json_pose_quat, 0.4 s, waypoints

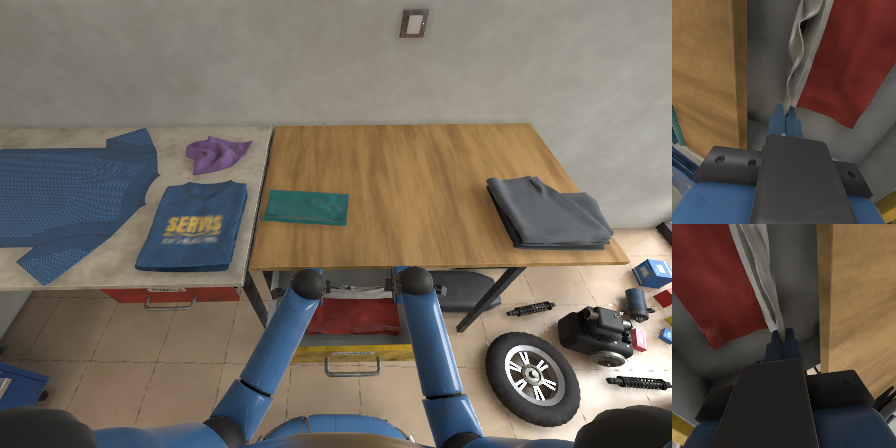R 506 -173 776, 42 0 -91, 91 1 42, 6. L 501 60 775, 42 0 -91, -91 0 -42, 5. Base. Head 0 52. Camera 105 0 1577, 62 0 -78, 0 -100 0
{"right": {"position": [0.506, -0.173, 0.776], "rotation": [0.152, 0.688, 0.693, 0.154], "gripper": 0.006}, "left": {"position": [0.501, 0.060, 0.775], "rotation": [0.152, -0.692, 0.689, -0.154], "gripper": 0.005}, "base": [0.000, 0.000, 0.000], "head": [-0.001, 0.902]}

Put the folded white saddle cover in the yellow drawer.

{"right": {"position": [0.472, -0.173, 0.745], "rotation": [0.108, 0.697, 0.701, 0.110]}, "left": {"position": [0.468, 0.059, 0.745], "rotation": [0.108, -0.700, 0.697, -0.109], "gripper": 0.000}, "head": [-0.003, 0.903]}
